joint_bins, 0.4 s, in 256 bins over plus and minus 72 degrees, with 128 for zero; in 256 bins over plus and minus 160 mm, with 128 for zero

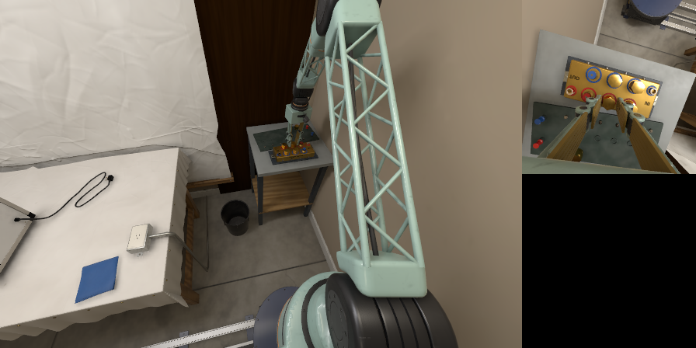R joints 12 57 85 0 37 -19, 902 -188 88, 0 0 -100, -12 99 0, 38. Torso joints 254. Camera 55 194 859, 63 -13 -77, -20 -98 0

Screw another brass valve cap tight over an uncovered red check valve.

128 128 128 128 128 65 56 128
